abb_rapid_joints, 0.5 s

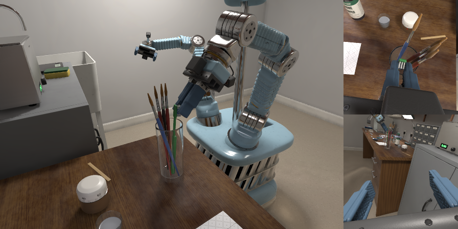R joints -45 -30 -58 105 41 75 68, 374 -313 161, 42 90 -7, 85 -37 37, 94. L joints 33 8 24 61 -15 63 -17, 570 466 181, 70 7 -72, 5 -100 -5, 11. Torso joints 238. Camera 789 877 391, -38 -82 -43, -89 44 -5
T_ROB_R: MoveAbsJ [-44.7,-30.3,-57.8,105.0,41.2,75.1,67.6], vmax, fine, tool0;
T_ROB_R: g_MoveTo 94.0;
T_ROB_L: MoveAbsJ [33.4,8.2,24.2,61.4,-15.0,62.6,-16.6], vmax, fine, tool0;
T_ROB_L: g_MoveTo 11.2;
Set_torso [238.5];

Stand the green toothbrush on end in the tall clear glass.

T_ROB_L: MoveAbsJ [33.4,8.2,24.2,61.4,-15.0,62.8,-16.6], vmax, fine, tool0;
T_ROB_L: g_MoveTo 24.2;
